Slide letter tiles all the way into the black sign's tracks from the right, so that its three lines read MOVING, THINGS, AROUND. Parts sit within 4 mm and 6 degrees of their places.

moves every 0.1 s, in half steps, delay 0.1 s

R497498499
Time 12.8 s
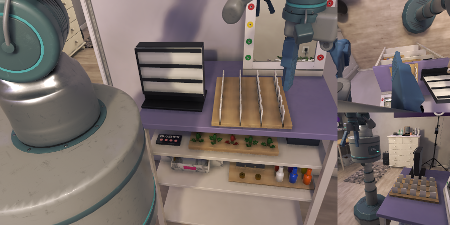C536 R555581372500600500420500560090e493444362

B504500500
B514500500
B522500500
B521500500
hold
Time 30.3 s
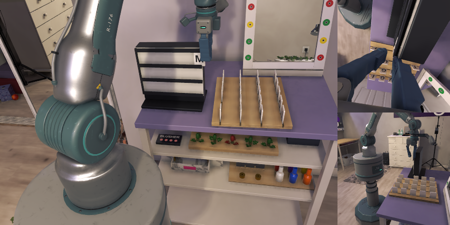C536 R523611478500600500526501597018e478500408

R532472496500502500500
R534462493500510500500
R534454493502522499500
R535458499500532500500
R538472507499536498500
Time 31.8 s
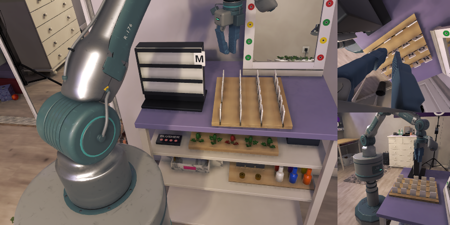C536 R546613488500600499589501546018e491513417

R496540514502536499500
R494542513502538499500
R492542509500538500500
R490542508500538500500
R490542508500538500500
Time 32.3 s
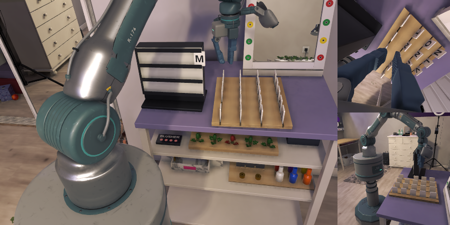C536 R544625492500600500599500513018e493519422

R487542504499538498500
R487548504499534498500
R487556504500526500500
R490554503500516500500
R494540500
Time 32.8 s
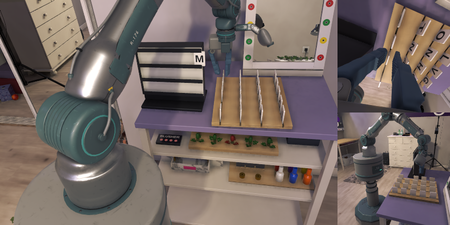C536 R542637494500600499599500485018e494524426

R497520497
hold
R499498498
hold
hold
hold
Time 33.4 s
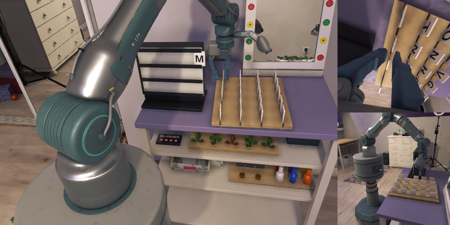C536 R541643494500600499598500482018e494527428

hold
R497496499
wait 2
R499496498500502500500
hold
R499500498
R499508498
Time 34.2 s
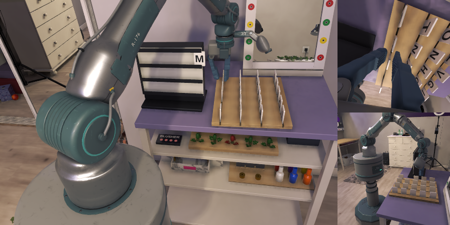C536 R541643494500600499598500481018e494527428

R501518496
R499528496503500501500
R497536499
R496534499
R496526499
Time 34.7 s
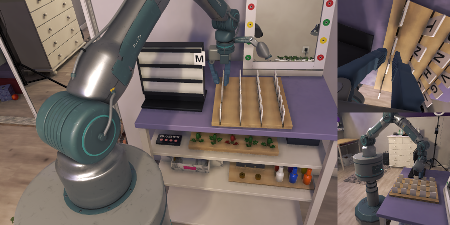C536 R541648494500600500598500481018e496529429

R496516499
R496508499
R497502499
hold
hold
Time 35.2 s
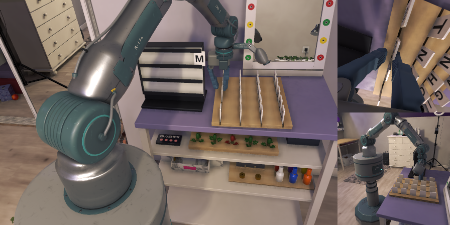C536 R540654494500600500598500481018e496532430

R499496498500500500482
hold
hold
hold
hold
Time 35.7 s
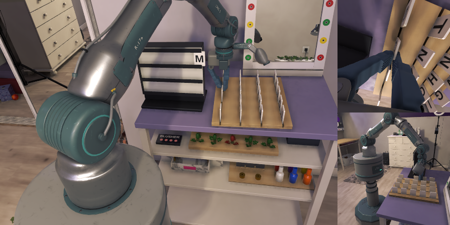C536 R540654494500600500598500481003e496532430

hold
R499494498
R499484498
R499468498
R499448498500496500500
R499434498500492500500
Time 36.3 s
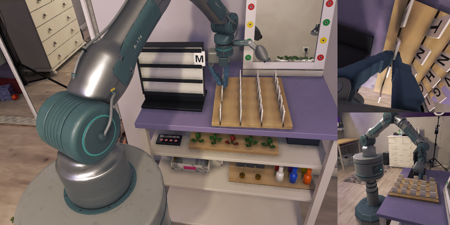C536 R540649494500600500598500482003e495530430

R501434496500480500500
R504446492500470500500
R511456488500464500500
R514460485500464500500
R515462481500464500500
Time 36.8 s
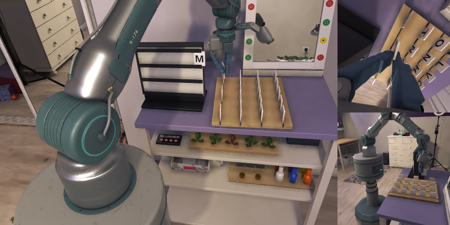C536 R542635492500600500600500505003e493523425

R513464481500464500500
R515464481500464500500
R515466481500464500500
R512466479500464500500
R508468479500464500500
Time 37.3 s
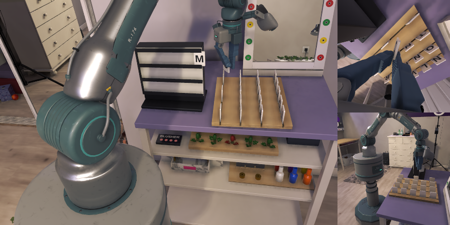C536 R546626488500600500592500538003e494518420

R506470479500464500500
R505470477500464500500
R503472476500464500500
R498472475500464500500
R493472477500464500500
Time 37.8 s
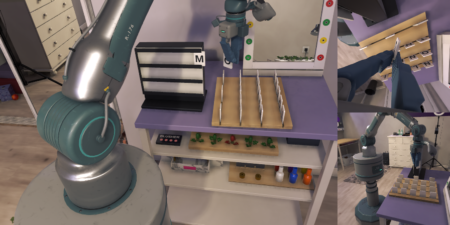C536 R548620483500600500577500564003e493514416

R490474476500464500500
R486476477500464500500
R485478480498464501500
R481482481498462501500
R475484483500464500500
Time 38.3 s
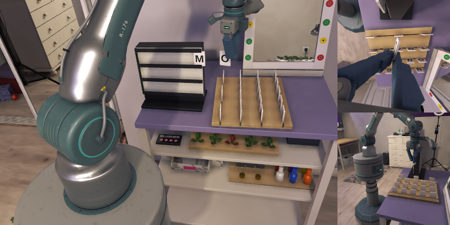C536 R545613477500600499547501588003e489508411

R464484486500468500500
R457488491501474502500
R461494498501484502500
R471498501
R484500501
